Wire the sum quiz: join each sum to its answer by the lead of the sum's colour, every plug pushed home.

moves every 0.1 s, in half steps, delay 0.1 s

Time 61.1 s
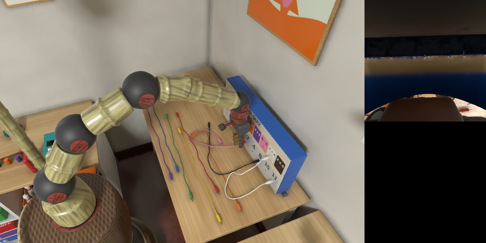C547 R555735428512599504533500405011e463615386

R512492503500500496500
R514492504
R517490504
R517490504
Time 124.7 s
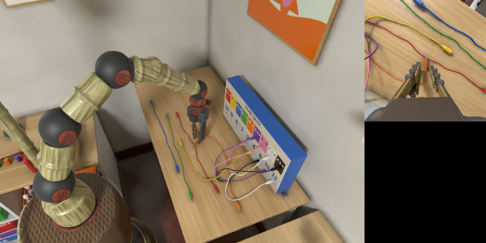C547 R507741445498599489421505561023e444606399

R499516494
R499506497
R499502497500500500479
hold
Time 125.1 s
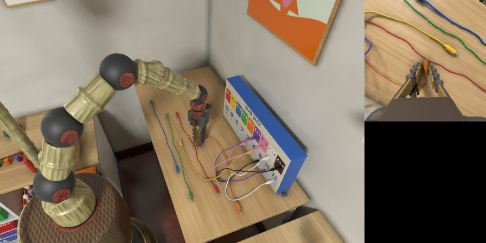C547 R507746444499599490421505562021e445608400

R499502497
Re512498508
hold
hold
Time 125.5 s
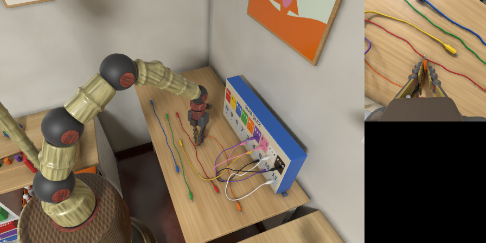C547 R507746444499599490421505562011e446608401

hold
R498472499
R498444499501496498500
R498422499501480498500
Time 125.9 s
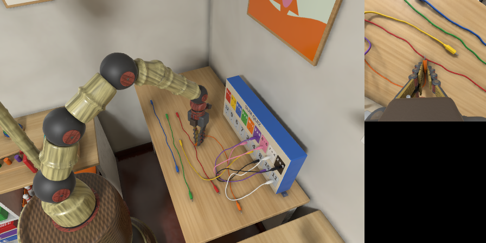C547 R507745444499599489421505562011e446607400

R498426496499462502500
R499438497499450502500
R500452500499446502500
R502458501499444502500
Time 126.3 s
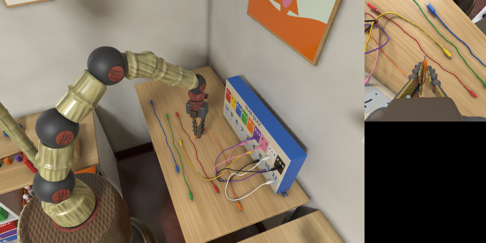C547 R507730444501599490409505541011e440599396

R502458501499442502500
R502462501499442502500
R503464502499442502500
R504466505499444502500
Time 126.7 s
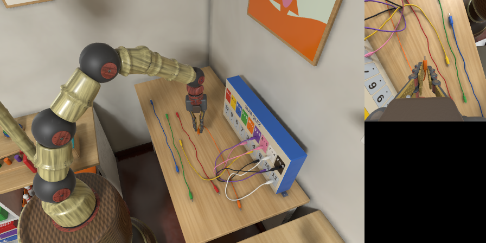C547 R508722445504599490400504499011e436595394

R507468507499444502500
R511472509499442502500
R513476513499442502500
R516486515499442502500
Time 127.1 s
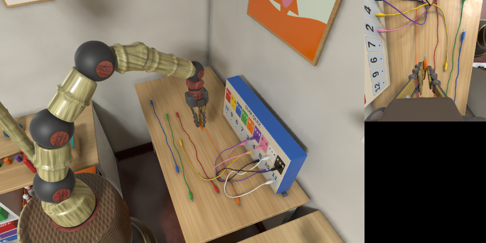C547 R509716447507599492409503458011e435593393

R518496516500442500500
R520504517500442500500
R520506517498444499500
R521508516498444499500
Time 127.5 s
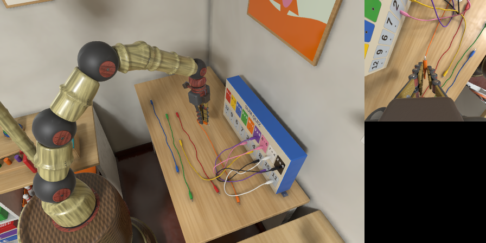C547 R513715451509599495435502424011e436595395

R521512516498442499500
R521514516500442500500
R522516514500442500500
R524516515501442498500
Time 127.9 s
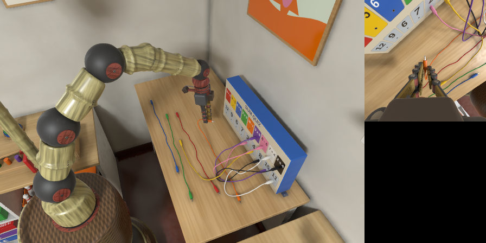C547 R518719455510599497473500404011e440598397

R524518515499442497500
R527524517499442497500
R533528519498446499500
R546540525500464500500
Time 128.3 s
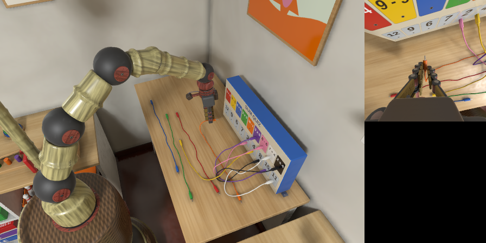C547 R523723459511599502515500401011e444602399

R557546529
R554542523501496498500
R542528515
R528512508
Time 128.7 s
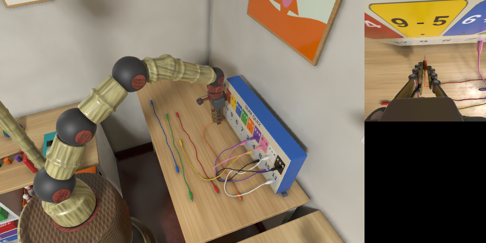C547 R534733465510599503532500405011e454614405

R518502505
R512498500
hold
hold
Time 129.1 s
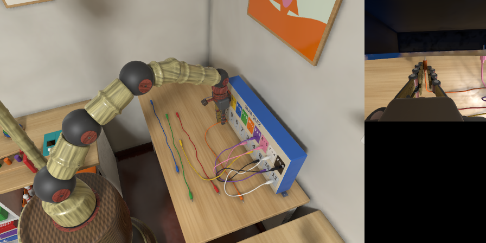C547 R539736467511599503532500405011e457619406

hold
R498496499
hold
hold
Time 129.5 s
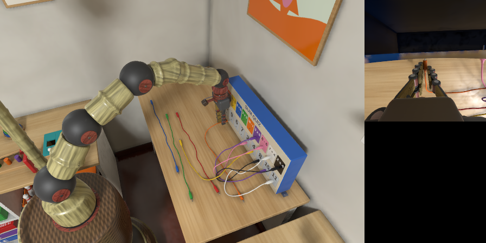C547 R539736467511599503532500405011e457619406

hold
hold
hold
hold
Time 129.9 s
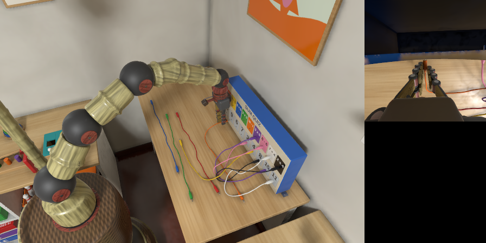C547 R539736467511599503532500405011e457619406

R506494499500498500500
R512494500500496500500
R512496500
R509498501
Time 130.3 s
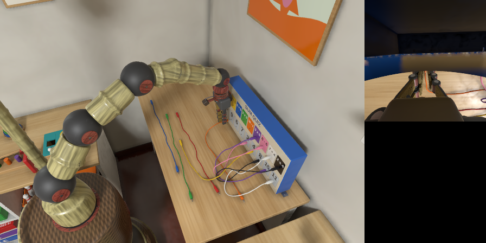C547 R541735467511599503533500406011e457620406

R509496501
R511494502501500498500
R509494501
hold
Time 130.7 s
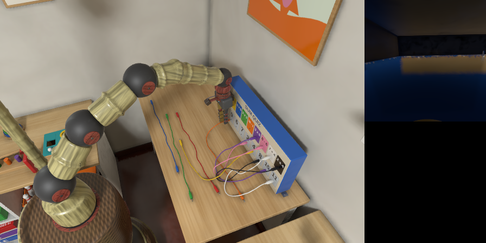C547 R543736468510599503533500406011e459622407

hold
hold
hold
hold
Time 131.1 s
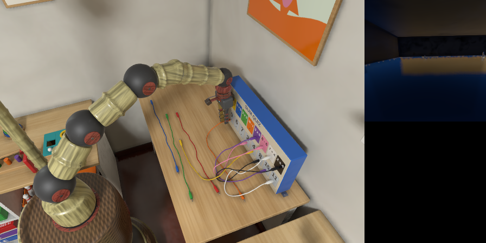C547 R543736468510599503533500406011e459622407

R501492498503500495500
R501490498505500489500
hold
R504488500
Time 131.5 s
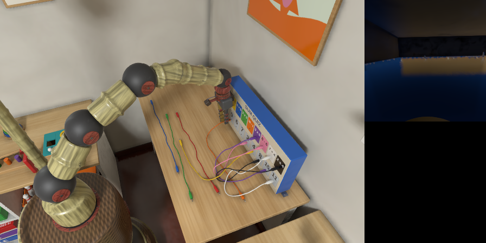C547 R543736468514599505533500406011e458620406

R509490501501500498500
R513492501
R515492502503500495500
R517490504
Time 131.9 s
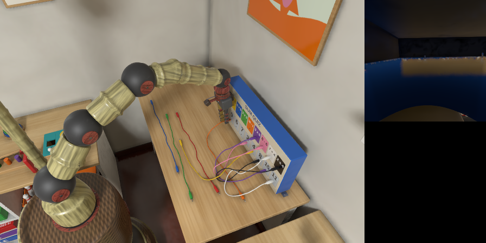C547 R543735468514599505534500406011e458621407

R517490504
R515490502
hold
hold
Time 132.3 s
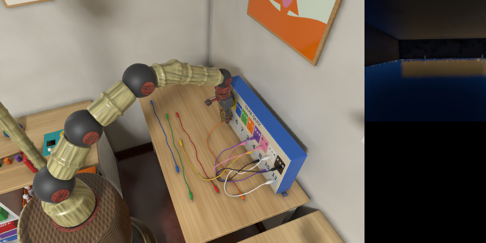C547 R545735468514599505534500406011e459621407

hold
R504494498500500496500
R496496495501500498513
R496498495500500500500
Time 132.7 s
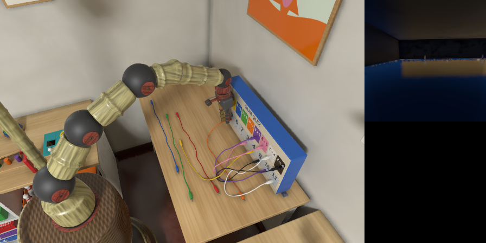C547 R545735468514599505534500406011e458621407

hold
R496498495
hold
hold
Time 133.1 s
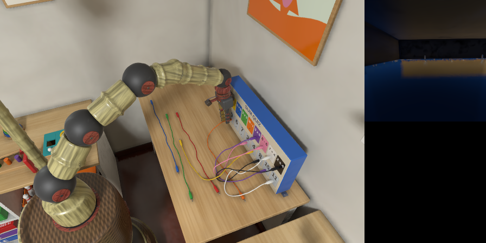C547 R544736468514599505534500406013e458621406

hold
hold
R495492497
R482474491500502500500
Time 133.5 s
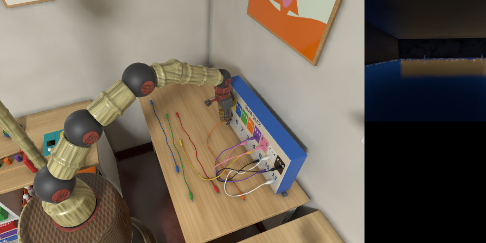C547 R544736468514599505534500406024e458620406

R468454480500508500500
R452440453502522501500
R441438425502538501500
R440450407501548503500
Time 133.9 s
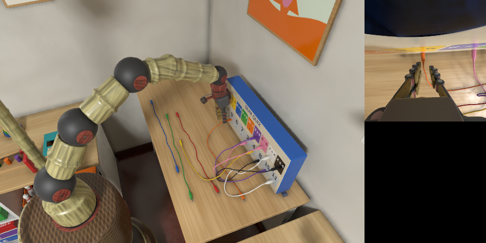C547 R538728463515599504526500404024e452611402

R445464401501554506500
R449478401501558506500
R454482404501560503500
R455488407501560503500
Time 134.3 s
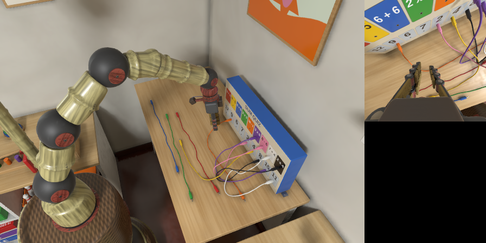C547 R526720443514599500488502401024e442597391

R458492409502558504500
R460496410502558504500
R460498410501558503500
R458504409502558501500
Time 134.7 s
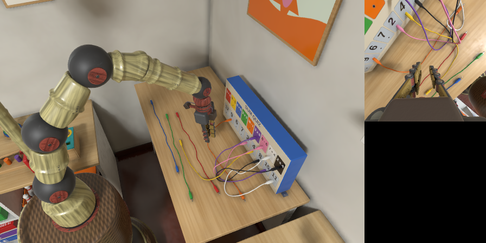C547 R517718424512599497448504415024e434589381

R459506408502558501500
R458510402502558501500
R458516399502558501500
R455524393502556501500
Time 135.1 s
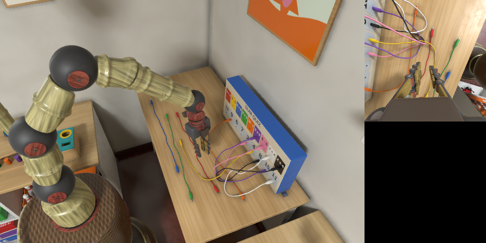C547 R508720405510599494417505445024e428585372

R455528393502550501500
R458530399500538500500
R463532413500524500500
R471532434498512499500
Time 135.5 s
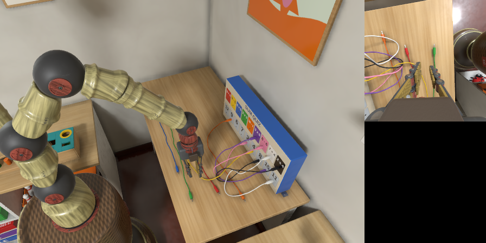C547 R499726383507600493403505478024e424583364

R480526454
R488518471
R492512483
R495506492
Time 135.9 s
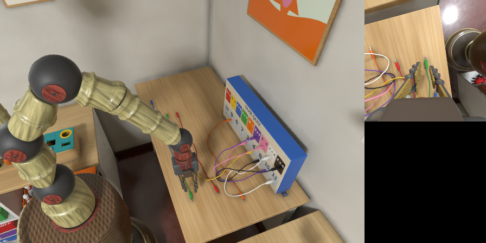C547 R495732372507599492402506484024e424583361

R499502497
hold
hold
hold
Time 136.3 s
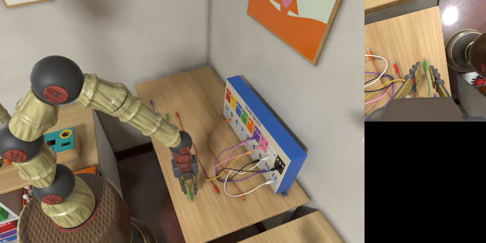C547 R494734371507599492402505483024e424584361

hold
R497498501
hold
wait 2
R496518514502494501500
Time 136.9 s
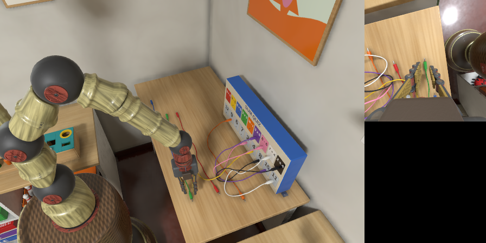C547 R494734371507599492402505483024e424584361

R494538527502488501500
R495552523502490501500
R499548509501494498500
R498530499
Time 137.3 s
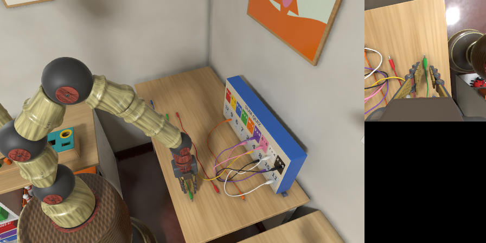C547 R494741375506600493403505477024e429587363

R499512497501500498476
R499502497
R499504497500500500500
hold
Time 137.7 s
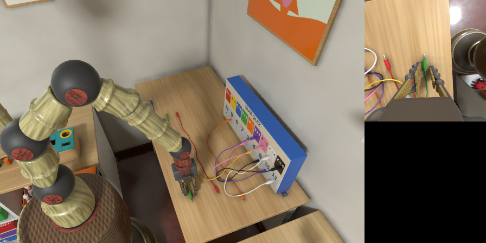C547 R494745375507600493403505477024e432589364

R503504499
hold
hold
hold
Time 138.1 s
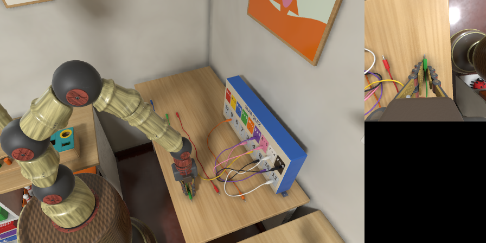C547 R493746375506600493403504476011e433590364

hold
hold
R502498501
R501474506501498498500
R499446516501492498500
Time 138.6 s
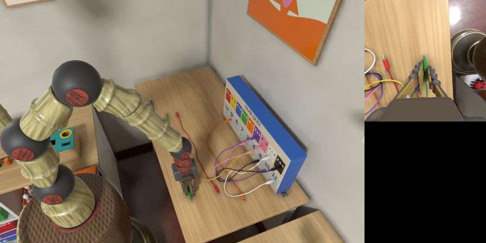C547 R493746375506600493403505476011e432590364

R496420543500474500500
R493414571499456502500
R498424589498444503500
R505442593498440503500
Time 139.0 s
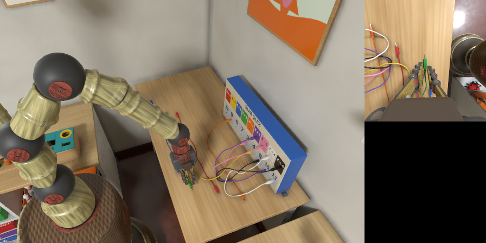C547 R493732384508599494409505459011e423583365

R513458591500440504500
R517464589501440503500
R522470585501440503500
R525476583499440502500
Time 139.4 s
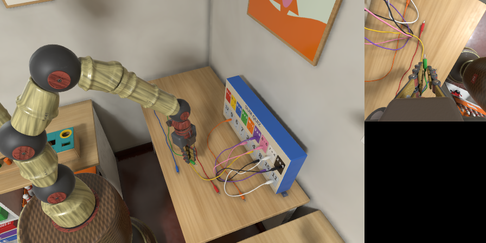C547 R496722404509600496435503424011e421582370

R533484583500440500500
R539490584500442500500
R545494581500442500500
R555498578500440500500
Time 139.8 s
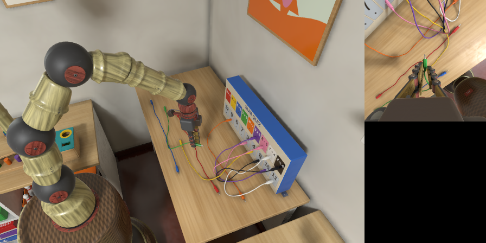C547 R502719422508600498473501404011e426585378

R568502576500440500500
R578508576501444498500
R590514571501454498500
R597522564499466497500
